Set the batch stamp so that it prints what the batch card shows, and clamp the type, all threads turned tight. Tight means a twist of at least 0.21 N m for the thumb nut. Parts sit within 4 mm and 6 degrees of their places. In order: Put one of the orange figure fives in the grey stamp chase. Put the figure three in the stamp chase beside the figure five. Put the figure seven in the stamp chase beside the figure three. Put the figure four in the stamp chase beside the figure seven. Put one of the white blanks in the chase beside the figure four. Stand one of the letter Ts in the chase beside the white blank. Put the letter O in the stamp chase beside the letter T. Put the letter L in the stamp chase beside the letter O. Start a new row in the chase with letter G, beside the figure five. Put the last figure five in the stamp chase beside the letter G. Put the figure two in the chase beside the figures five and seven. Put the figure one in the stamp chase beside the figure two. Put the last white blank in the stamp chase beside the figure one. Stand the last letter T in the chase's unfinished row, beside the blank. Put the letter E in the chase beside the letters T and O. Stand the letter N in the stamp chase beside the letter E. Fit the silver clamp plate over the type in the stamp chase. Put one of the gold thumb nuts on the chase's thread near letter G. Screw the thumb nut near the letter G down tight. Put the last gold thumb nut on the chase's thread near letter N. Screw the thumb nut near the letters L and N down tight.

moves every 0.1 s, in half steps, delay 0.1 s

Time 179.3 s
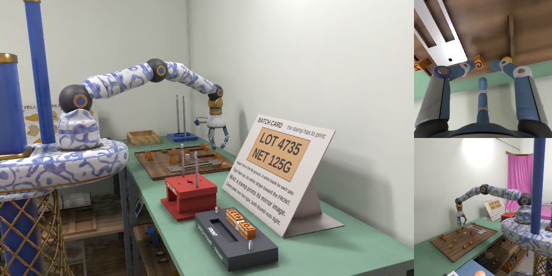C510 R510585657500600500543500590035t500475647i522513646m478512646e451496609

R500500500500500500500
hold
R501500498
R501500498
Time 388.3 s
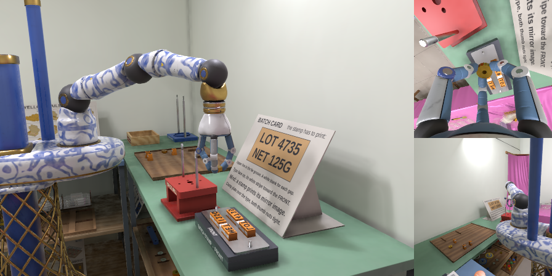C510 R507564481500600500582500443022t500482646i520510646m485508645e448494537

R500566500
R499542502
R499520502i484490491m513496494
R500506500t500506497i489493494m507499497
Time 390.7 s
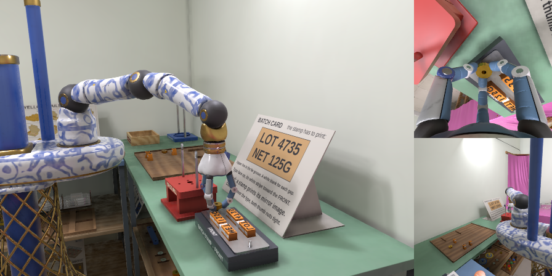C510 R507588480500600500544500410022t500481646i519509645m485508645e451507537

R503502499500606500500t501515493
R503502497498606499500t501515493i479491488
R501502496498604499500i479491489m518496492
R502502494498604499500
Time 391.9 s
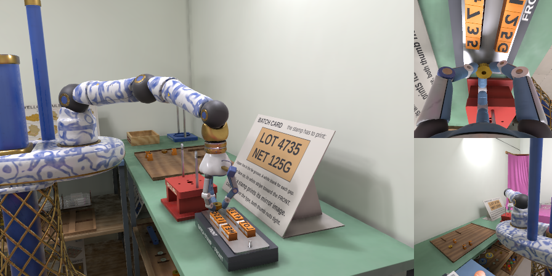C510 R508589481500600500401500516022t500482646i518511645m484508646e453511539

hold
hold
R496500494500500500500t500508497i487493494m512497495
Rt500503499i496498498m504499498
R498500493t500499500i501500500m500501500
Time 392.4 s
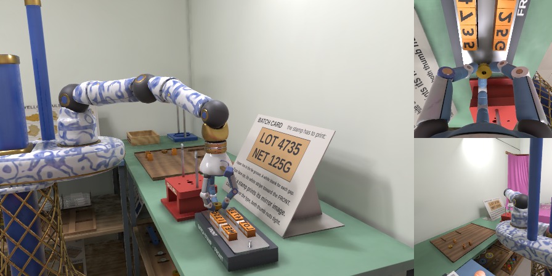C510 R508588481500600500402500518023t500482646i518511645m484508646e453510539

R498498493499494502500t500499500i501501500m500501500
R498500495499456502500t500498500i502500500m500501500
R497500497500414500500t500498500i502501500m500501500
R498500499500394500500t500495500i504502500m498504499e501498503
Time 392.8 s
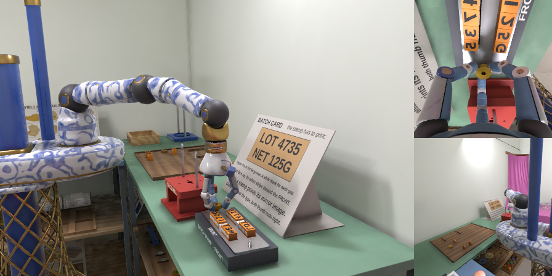C510 R508588480500600500400500496028t500480646i520511646m479508647e452510538

R499500497499390502500t500495500m498506499
R498500499499390502500t500496500i502501501
R498500499500390500500
R500500500502390501500t500499500m499500501
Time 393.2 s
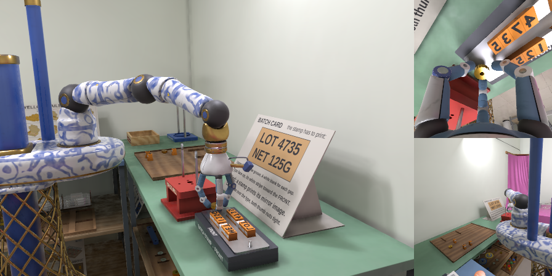C510 R507588480500600500435500424037t500474646i523513646m477514646e452510538

R500498500502392501500t500499500
R499500502502392501500
R499500502500390500500
R500500500500390500500
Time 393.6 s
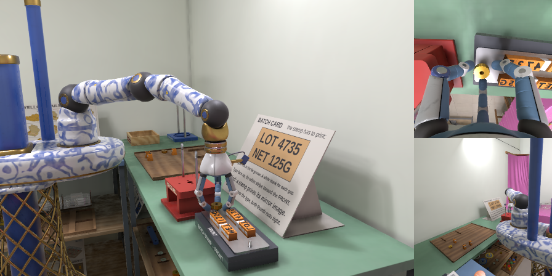C510 R507588480500600500511500401038t500473646i523513646m476513647e451508537

R500498500500392500500t500502500i498499500m503499500
R500498500502392501500t500504500i496498500m505498500e497502497
R500500500501398503500t500504500m505497500
R500502500499436502500t500504500i496498500m505497500
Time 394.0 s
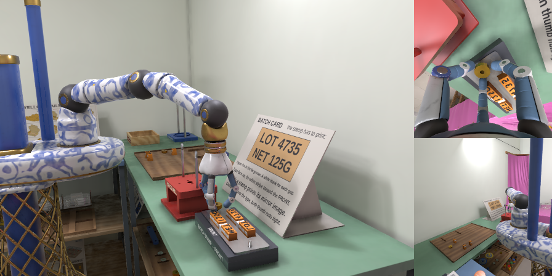C510 R507588480500600500580500440032t500476646i521512647m479512647e451508535

R500500500500484500500t500502500i499499500m501499499
R499498502500542500500t500506498i492495497m508495496
R500500500500588500500t500512495i485491492m515491492
R500500500498606499500m514492493
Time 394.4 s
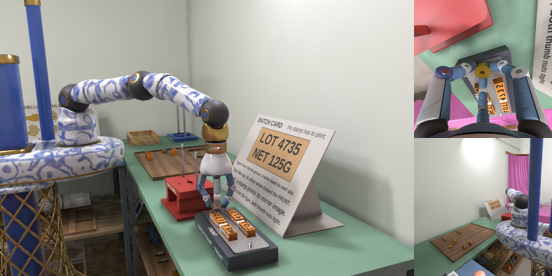C510 R507588480500600500583500444026t500478646i518511646m483510646e451508536

R500498500498610499500t500512494i485492492m514491492
R500498500499610497500t500514494i484491491m515490491
R502498501499608497500t500515492i482490489m517488489
R502498501500608500500t500517492i480489488m520487487
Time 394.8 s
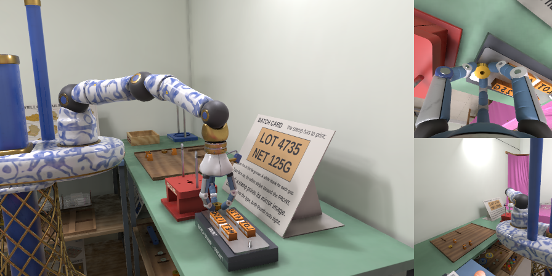C510 R507589480500600500506500400023t500479646i516509645m485510645e452509537

R503498499500610500500t500519490i478487486m522485485
R503496499498610499500i478487485m523485484
R503496499498608499500t500519490
R503496499499608497500i479486486
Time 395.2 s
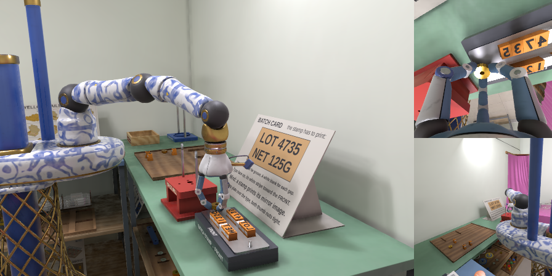C510 R507589480499600500431500427022t500480645i515510645m484509645e452510537

R503496499499610497500e505502510
R503496499498610499500t500519490m524484483
R503496497498602499500i479485485
R503496497498564499500
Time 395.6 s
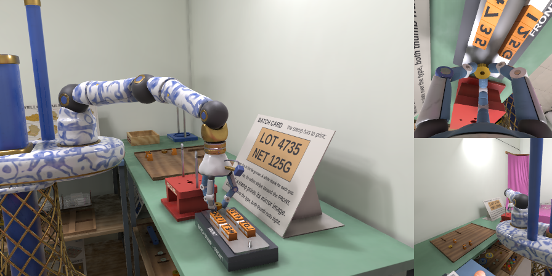C510 R507589480500600501400500500022t500480645i515510645m484510645e453511539

Rm524483483
R503496497
hold
Rt500514493i483488489m519486488
Rt500505498i494496497m507495497
Rt500499500i501500500m499500500
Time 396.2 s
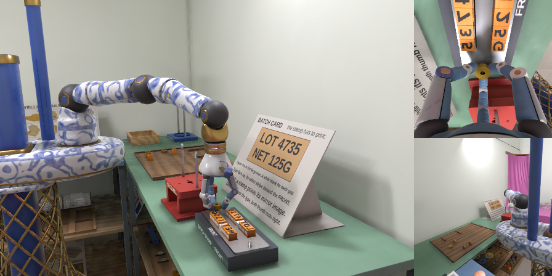C510 R507589481500600500402500519023t500480645i515511645m484510646e453511539

Ri501500500m499500500
Rt500498500i501500500m499500500
Rt500497500i502500499m500500499
Rm499500499
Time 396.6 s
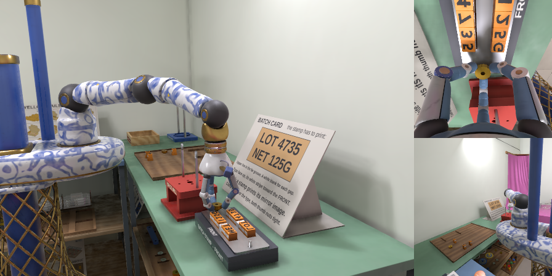C510 R507588480500600500402500519028t500479645i517512646m481513647e453511539

R500500500500500500500t500499500i502500500
Rm500499499
hold
R500500500500492500500
R500500500500454500500m501499499
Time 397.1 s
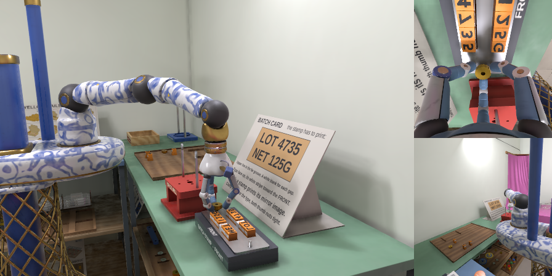C510 R508588480500600500401500516031t500477645i519512646m480513646e453511538

R500500500500414500500
R498500499500396500500m501499500
R500500500500392500500
R500498500500390500500e501500498
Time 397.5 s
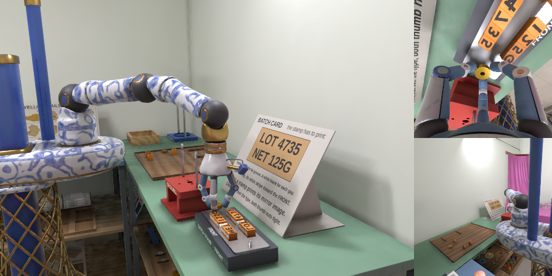C510 R507589480500600500410500457030t500477645i519512646m480512645e452510538

R500498500501390503500
R500498500501392503500
R500500500500392500500i501501500m499501500
R500500500500390500500
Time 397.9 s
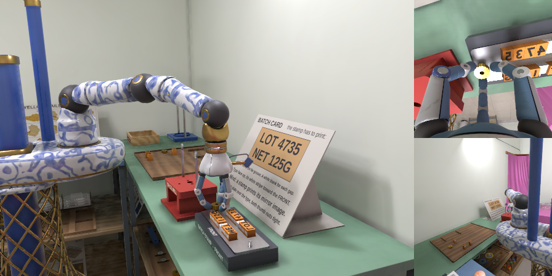C510 R508588480500600499480499402030t500477645i519512646m480512645e452509537

R499500502502390501500
R500498500502392501500t500499500i501500500m498501500
R500498500500392500500t500497501i500499501m500499501
R500500500500390500500i498498501m502498501
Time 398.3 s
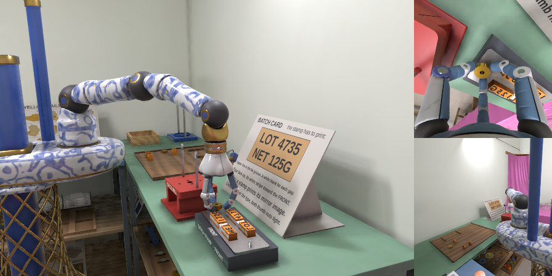C510 R507588480500600500550500413033t500476645i520513646m479513645e451508536

R500500500501398503500i498498501e497504497
R500500500499436502500i496497500m504498500
R499500502500486500500t500503499i497497498m504498498
R500500500500544500500t500512496i487492493m513493493
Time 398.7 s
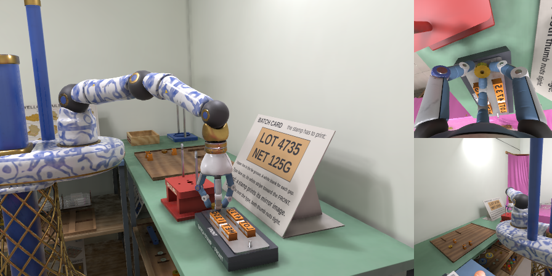C510 R508588480500600499589500454029t500474646i517510646m482510646e451507536

R498500499500586500500t500520492i477487486m523487486
R500498500501604498500t500524488i471484479m527484480
R500498500499610497500i471485480m526484482
R500498500498610499500
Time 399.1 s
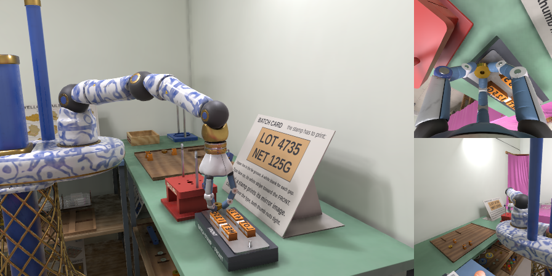C510 R507589480500600500536500407023t500479645i516509645m484508644e451508536

R502498501500610500500
R502498501500610500500t500521489m527486482
R502498501498610499500m528487481
R503496499498608499500
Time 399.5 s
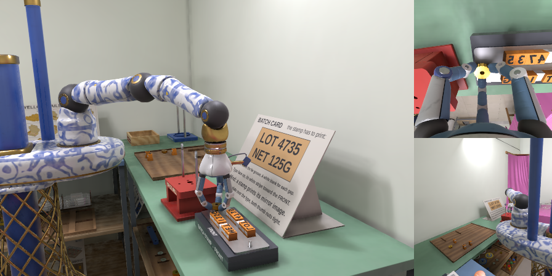C510 R507589480499600500456500410022t500479645i515510645m483508645e452510537

R503496499499608497500
R503496499499608497500i474483481m529487481e507506509
R503496499498610499500
R503496499498610499500
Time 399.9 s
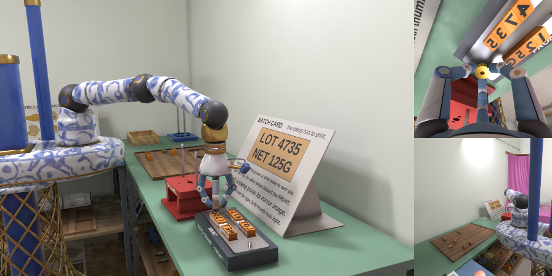C510 R507589480500600500405500470023t500480645i515510645m483509645e453511539

R503496497498602499500
R503496497498564499500
Ri473482480m529486480
hold
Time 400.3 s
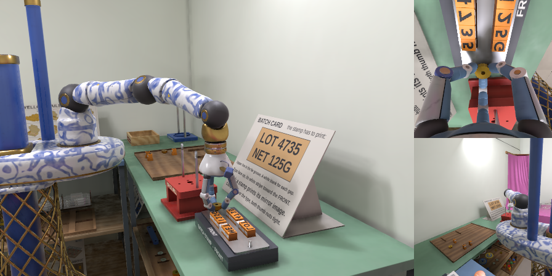C510 R507589481500600500402500519023t500480645i516510646m484510645e453511539

hold
Rt500510496i485490492m516492492
Rt500499500i499500500m501500500
R501498496i501500500m499500500
Rt500498500i501500500m499500500
Rt500498500i502500499m500500499
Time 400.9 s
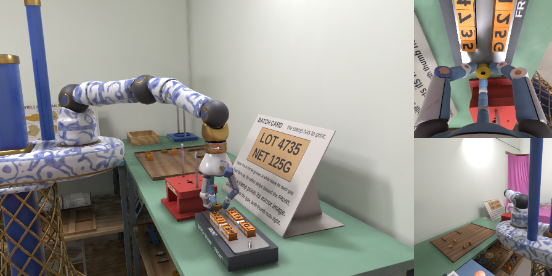C510 R508588480500600500402500519027t500478645i517512646m481512646e453511539

R501500498500500500500t500498500m500500499
Rt500499500
Rt500501500
hold
Rm501499499
R500500500500476500500
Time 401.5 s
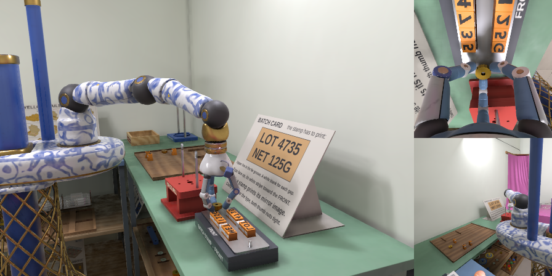C510 R508589480500600500402500519030t500478645i518512645m480512646e453512539

R500500500500432500500
R498500499500402500500m502499499
R498498499500392500500
R500500500502390501500m502499500
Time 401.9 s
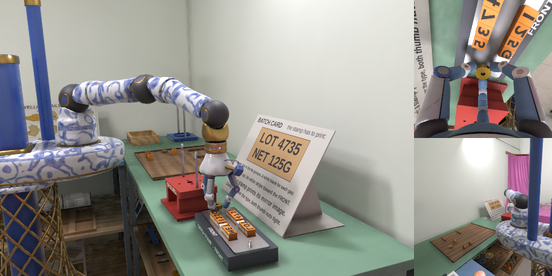C510 R508589480500600500403500476029t500478645i518512645m479512645e453510538

R500500500501390503500m501500500
R500500500500390500500e502500501
R499498502500390500500
R499498502500392500500t500500499
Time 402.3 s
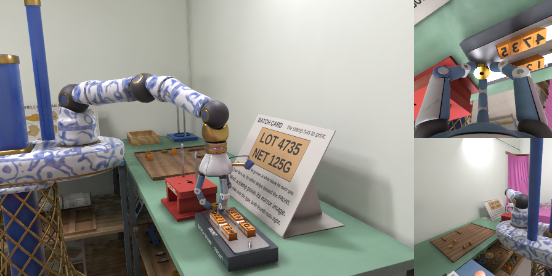C510 R508589480500600500452500412029t500477645i518512645m480511645e452510538

R500498500502392501500
R500500500501390503500t500501499
R500500500499392502500
R500500500500392500500t500496502i498498501m501499502
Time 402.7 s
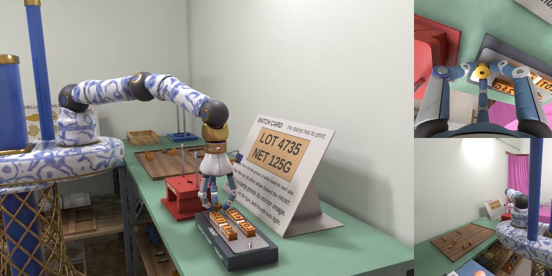C510 R508589480500600500541500409029t500477645i518512645m481512645e451508536

R498500499502390501500t500496502
R500500500502414501500m502499501
R500500500500460500500t500504499i496496498m505497498
R500500500500514500500t500514495i484489491m516491491
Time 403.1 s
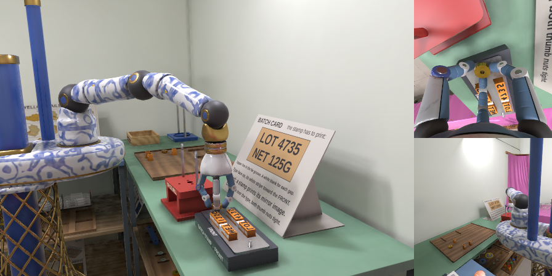C510 R508589480500600500589500455030t500473646i517512647m482511647e450507535

R499500502500568500500t500523489i474483481m525485482
R497498501500600500500t500522489i472483479m526485481
R497498501500608500500i473484480m524484482
R499496502500610500500
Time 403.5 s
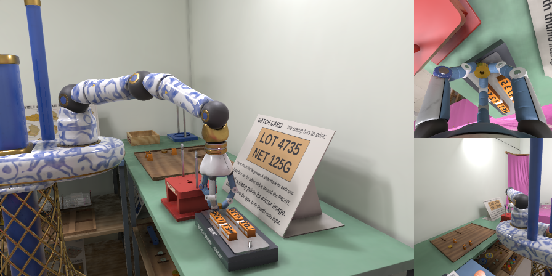C510 R507589480500600500555500416022t500479645i515510645m486510644e451508536

R502496501498610499500e506506513
R502496501498610499500
R502496501499610497500
R502496501499608497500
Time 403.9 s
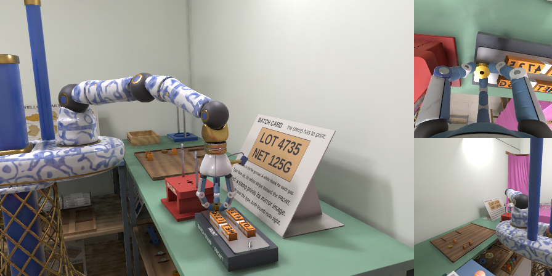C510 R507589480499600500486500401021t500479645i514510645m486510644e452510537

R504496501498608499500
R504496501498610499500
R504496499498610499500
R504496499498610499500
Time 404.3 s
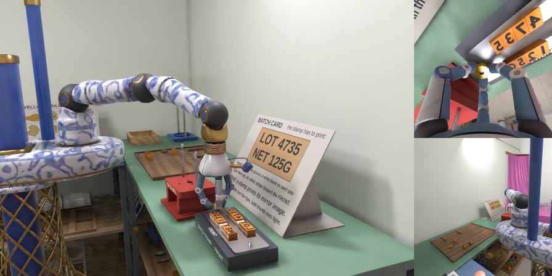C510 R507589480500600500418500443021t500479645i514510645m486509644e452510538

R505496498499610497500
R505496498499584497500
R505496498498540499500i475482481m525482481
hold
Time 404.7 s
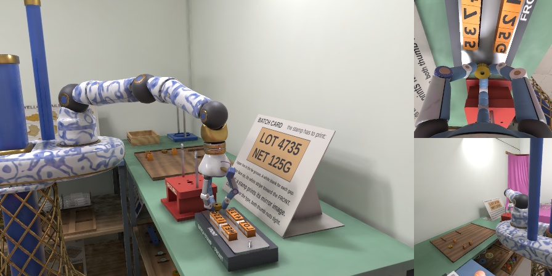C510 R507589481500600500401500514022t500480645i514512645m485510645e453511539

hold
Rt500514493i480486487m519486487
Rt500505498i493495497m507495497
Rt500499500i501500500m500500501
Ri501500500m499500500
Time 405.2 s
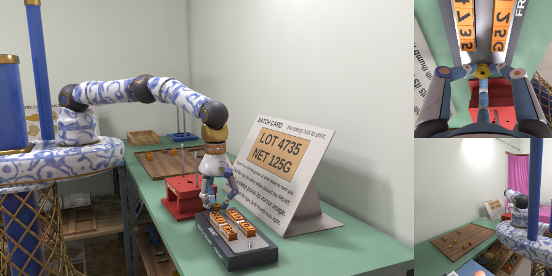C510 R507589480500600500402500519023t500480645i514513646m484511645e453511539

R501498496500500500500t500498500i501500499m499500499
R501500498t500497500i501500499
Rt500498500m500499499
Rt500501500i501499500
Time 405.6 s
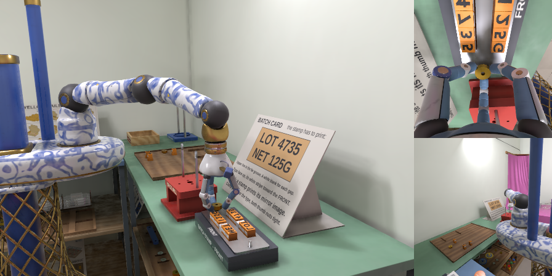C510 R507589480500600500402500519029t500477645i516514645m482513645e453511538

Rt500501500m501498499
hold
R500500500500492500500
R500500500500454500500m501497499e502504505
R500498500500414500500
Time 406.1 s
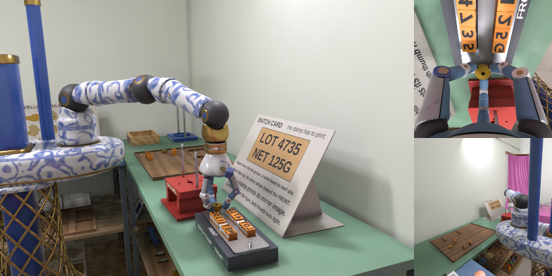C510 R507589480500600500400500504029t500478645i517513646m481512645e453511539

R500498500500396500500m502498499
R500500500500392500500m503500499
R499500497500390500500m504501499
R501500498502390501500m504501499
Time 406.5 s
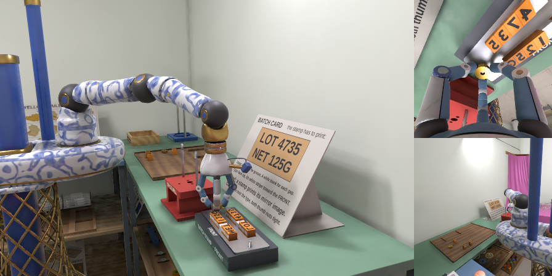C510 R508589480500600500421500439028t500478645i517513646m481511645e453510539

R500498500501390503500
R500500500500392500500m504500499
R500500500500392500500m504500499
R500500500502392501500t500502500
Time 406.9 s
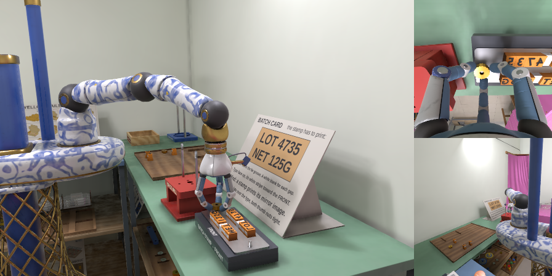C510 R507589480500600500500500400028t500477645i517513646m483512644e452509537

R500498500502390501500e496500499
R500500500500390500500t500497501i501497501m496500502
R499500502499390502500t500502500i498495499m501497500
R500500500499398502500t500512495i485489492m513490493
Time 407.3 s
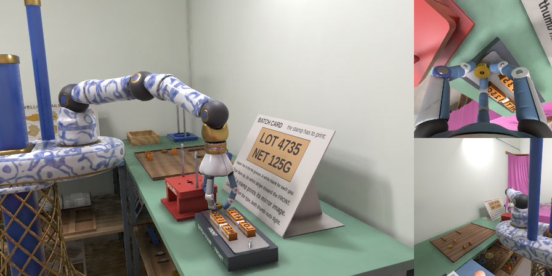C510 R507589480500600500574500432029t500476646i518511646m482511645e451508536

R500498500500436500500t500522490i474484483m525485484
R500498500500486500500t500522488i473483480m526485482
R498498499500542500500i475483481m525486483
R498498499500586500500
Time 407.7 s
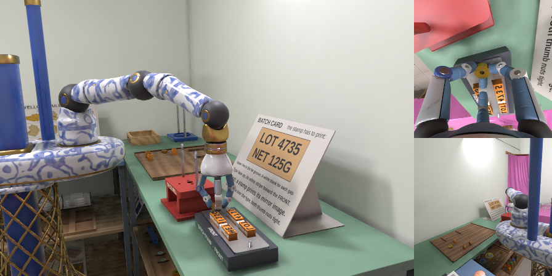C510 R508589480500600499587500450022t500479645i514510645m485509644e451508536

R500498500500606500500
R500498500500610500500t500521489i475482481
R500496500499610497500
R499496502499610497500
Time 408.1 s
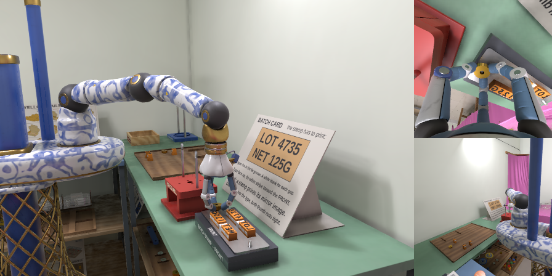C510 R507589480500600500527500404021t500479645i514510645m485509644e451509536

R502498501498610499500
R502496501500608500500
R502496501498608499500e508510507
R502496501498610499500
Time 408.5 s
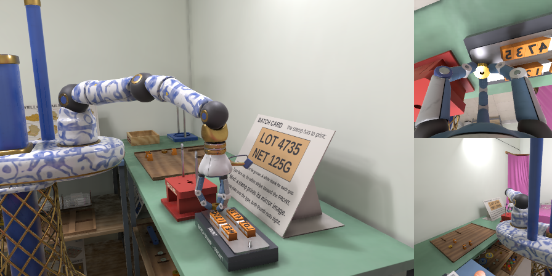C510 R507589480500600500439500420021t500479645i514510645m485509644e452510538

R504496499498610499500i477482482m524485483
R504496499499608497500
R504496499499608497500
R505496498498602499500
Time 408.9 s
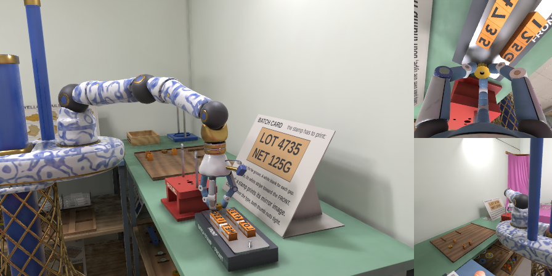C510 R507589480500600500400500490022t500480645i514511645m485510644e453511539

R503496497498564499500
R503496497498524499500
Ri477480481
hold
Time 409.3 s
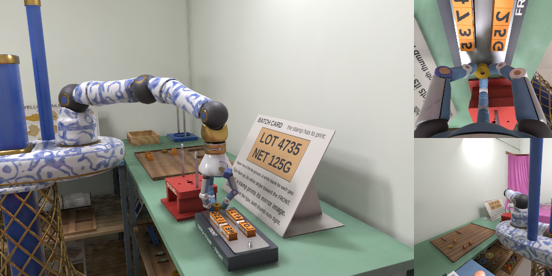C510 R507589481500600500402500519022t500480645i514511645m485510644e453511539

Rt500515493i481486487m519487488
Rt500505498i493494497m507495497
Rt500499500i501500500m500500501
Rt500499500i501500500m499500500
Rt500498500i502500499m500500499
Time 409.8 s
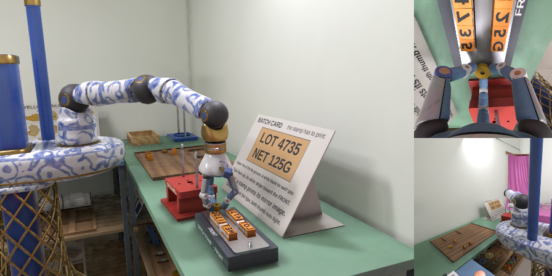C510 R507589480500600500402500519025t500479645i515513646m483512646e453511539

Rt500498500m500500499
hold
Rt500501500i501500500m501499499
Rt500501500m502498498
hold
R500500500500492500500
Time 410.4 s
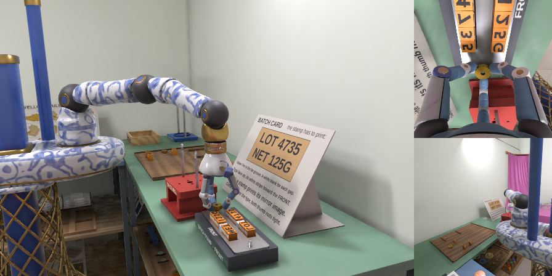C510 R507589480500600500402500519028t500478645i517513645m481513645e453511539

R500500500500454500500
R500500500502414501500m502498499
R501500498502394501500
R501500498500390500500m503499499e499498496
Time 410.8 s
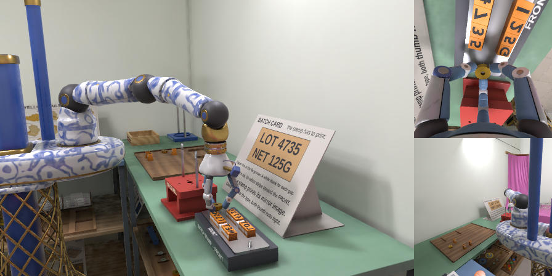C510 R508589480500600500403500476028t500478645i517513645m481511644e452511538

R500500500500392500500
R500500500500392500500
R499500497500392500500m505501499
R500498500500390500500
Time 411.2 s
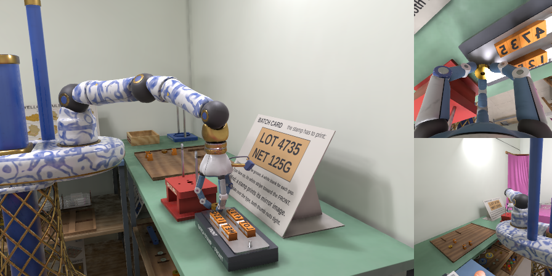C510 R508589480500600500443500418028t500478645i517513645m480511644e452510538

R500498500501390503500e497504497
R500500500501392503500
R500500500502390501500t500501499
R500498500500390500500t500497501i501498501m496501502
